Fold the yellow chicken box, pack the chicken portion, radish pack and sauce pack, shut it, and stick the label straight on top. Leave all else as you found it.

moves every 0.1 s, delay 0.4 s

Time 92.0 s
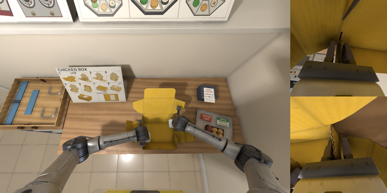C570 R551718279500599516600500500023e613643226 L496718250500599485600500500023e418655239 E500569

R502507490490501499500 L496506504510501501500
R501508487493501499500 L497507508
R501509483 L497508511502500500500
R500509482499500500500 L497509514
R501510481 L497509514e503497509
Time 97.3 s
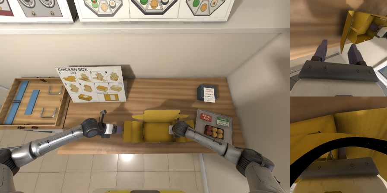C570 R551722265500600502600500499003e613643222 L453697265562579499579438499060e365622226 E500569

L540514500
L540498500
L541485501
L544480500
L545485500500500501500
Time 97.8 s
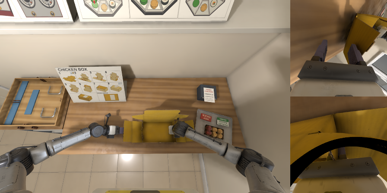C570 R551722265500600502600500499003e613644223 L468712265571571500571429499060e375634228 E500569

L544493499500500503500
L538497499500501508500
L531498500500501514500
L523500501500500517500
L517504500500499519500
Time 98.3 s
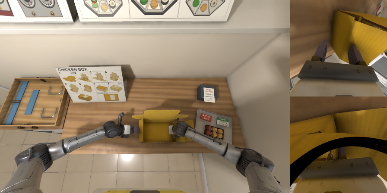C570 R551722265500600502600500499003e613643222 L489706264569572500572431499060e388644231 E500569

L510506500500500519500
L506508500500500519494
L503510500500500520500
L501510499500500520500
L498512499500500519494
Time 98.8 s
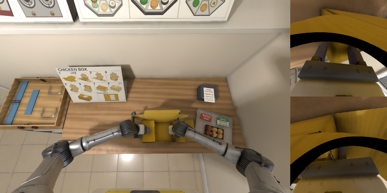C570 R551722265500600502600500500003e613643223 L500706264545589500589455499060e404651236 E500569

L496514499499500518500e522502512
L496515499499501515494
L495513500500501512500
L498513499500500506494
L497511499
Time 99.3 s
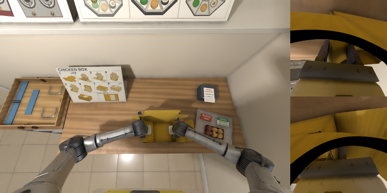C570 R551722265500600502600500499003e613643223 L501711264511599501599489500049e418654241 E500569

L497509499500501500494
L494507499500501500500
L495505499500500500494
L493504499499500500500
L494503499499501500494
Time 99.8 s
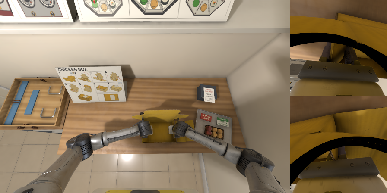C570 R551722265500600502600500499003e613643222 L499717265499600501600501499032e422655242 E500569

L493504499
L494503499500500500494
hold
L496501499500500501494
hold
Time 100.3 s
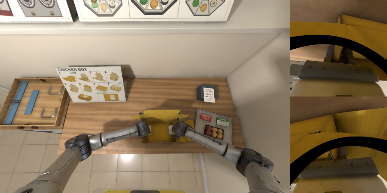C570 R551722265500600502600500500003e613644223 L497718265500600501600500499022e420654241 E500569

L497501499499501501494
hold
L499501499500500500495
hold
hold
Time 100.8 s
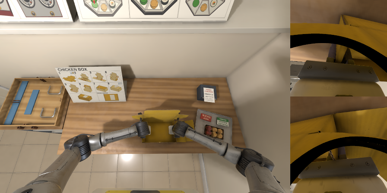C570 R551722265500600502600500499003e613643222 L496718265500600501600500499014e420654241 E500569

hold
L500500499499500500496
hold
hold
hold
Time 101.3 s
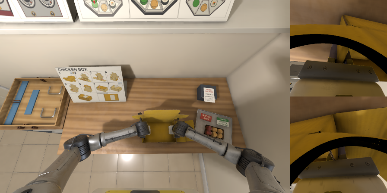C570 R551722265500600502600500499003e613643222 L496719265500600501600500500011e420654241 E500569

L500500499500501500497
hold
hold
L501502499
L501504499
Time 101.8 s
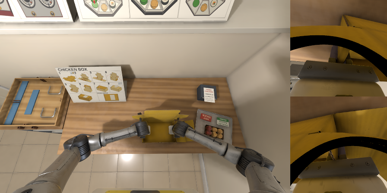C570 R551722265500600502600500499003e613643222 L496719265500600501600500499009e419654241 E500569

L501506499
L501509499
L501511499
L501513499
L501514499
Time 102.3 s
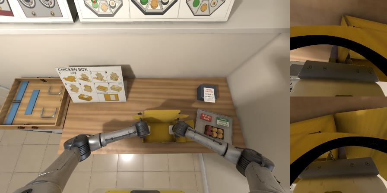C570 R551722265500600502600500499003e613643222 L496719265500600501600500500009e420655241 E500569

L501515499500501500531
L501515499
L501516499
L501516499500501501500
L500514499500500503500
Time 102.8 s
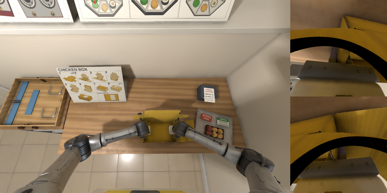C570 R551722265500600502600500499003e613643222 L496720265500600501600500500009e420655241 E500569

L499513500501500505500
L498512500501500507500
L497512500501500509500
L497512500501500509500
hold
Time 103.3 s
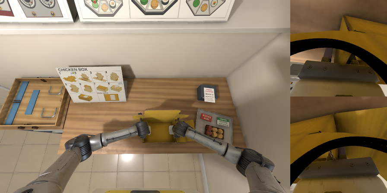C570 R551722265500600502600500499003e613643222 L496720265498600500600502499040e421655241 E500569

L500512500501499504500
hold
hold
hold
R501504499498500500521 L502510500501499499494
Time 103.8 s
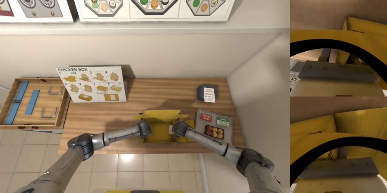C570 R551722265500600502600500499003e613643222 L495720265490599500599510498040e424655242 E500569

L503507499501499495500
R502503499 L503504499501499494500
R502502499 L503502499501499495500e494499500
R502501499 L502502499501500496494
R503497499498501500540 L500503499501500499494
R503480499498501500540e509490504 L499503499500500500494
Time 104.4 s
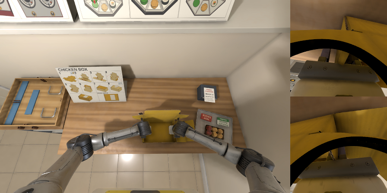C570 R551722265500600502600500499003e613643222 L496720265496600500600504499040e421655241 E500569

R502460498499500500533 L500504499500500500494
R504451498 L500504500501500501494
R509453497499500502500 L499504500501500501494
R521460499499500507500 L499504499500499500494
R532467499500500513500 L499504499500499500494
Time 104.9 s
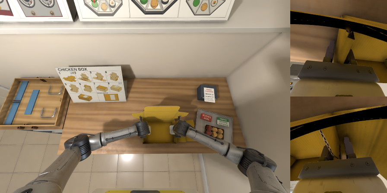C570 R552713265500600501600500499045e617640223 L496720265500600500600500499022e420654242 E500569

R540473499500500516500 L500504500501500501495
R542478499499500516500 L500504500501500501497
R542487500499500517500 L500504500501500500497
R541497500500500518500
R541505500500500519500
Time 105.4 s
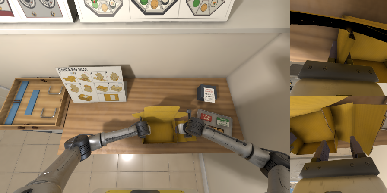C570 R562693264486599501599514499060e635621218 L496720265500600500600500499009e420654242 E500569

R540509500500500519500
R536515500500500518500
R528521500500500518500
R511532500501500518500
R495541500501500516500
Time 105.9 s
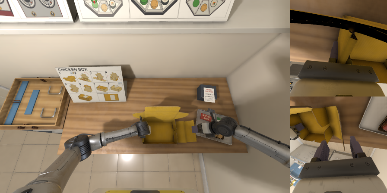C570 R584690263455589500589545499060e646600211 L496720265500600500600500499009e420654242 E500569

R477541499500500510500
R466533499
R461516499e488518508
R460498500
R458486500
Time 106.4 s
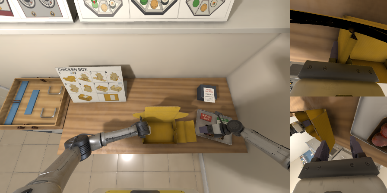C570 R589708264429570501570571499060e639616209 L496720265500600500600500499009e420654242 E500569

R455482499
R455486499500500499500
R457493499500500497500
R463498499500500492500
R470499499499499486500
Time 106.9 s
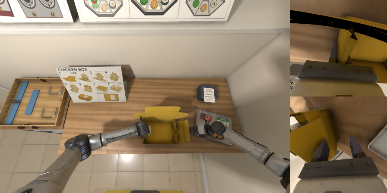C570 R569708264429571501571571499060e636621213 L496720265500600500600500499009e420654242 E500569

R479501500500500483500
R484504500500500481500
R491506499500500481500
R495508500500500480494
R497509501500501480500
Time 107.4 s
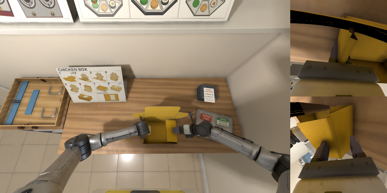C570 R549705264443582501582557500060e631626220 L496720265500600500600500499009e420654241 E500569

R499510501500501481500
R502511500500500481494
R504514499500500481500
R504514499500500485494
R504514499500500489500
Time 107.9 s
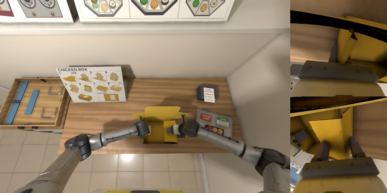C570 R546708264472596501596528499054e622635224 L496720265500600500600500499009e420654242 E500569

R503513499499500494494
R502511499
R503510499500500500494
R506507499
R505505499500500500494
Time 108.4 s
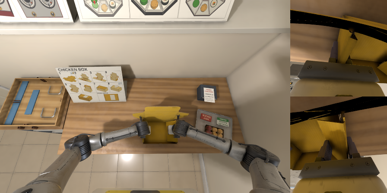C570 R547715264499600501600501499040e615640227 L496720265500600500600500499009e420654242 E500569

R507505499
R507504499500500500494
R507503499
R506502499499500500494
hold
